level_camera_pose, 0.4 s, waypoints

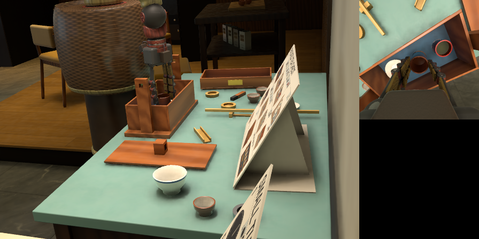R -98 441 1406, 1 100 0, -72 1 -70, 52. Base. Camera 1313, -3 35 93, 100 9 0
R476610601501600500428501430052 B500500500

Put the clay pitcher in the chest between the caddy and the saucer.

R475615602501600500428501430045
